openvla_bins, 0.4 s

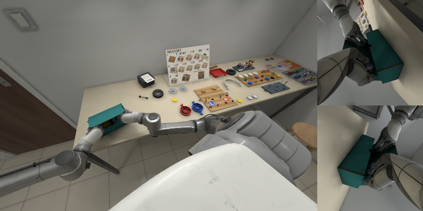R -223 37 672, -50 -45 74, -86 28 -42, 1, tips 17 39 134, 24 56 134, 7 58 134, -11 47 60. L -373 115 604, -59 -41 70, -76 56 -32, 1, tips 16 -37 134, 25 -54 133, 7 -55 134, -11 -47 60. Base. Camera 629, 0 -65 -76

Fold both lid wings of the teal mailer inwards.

135 129 119 128 131 123 27 127 123 128 128 134 128 128 134 128 128 128 130 132 131 116 123 128 131 27 127 133 128 127 121 128 128 121 128 128 128 130 128 128 128
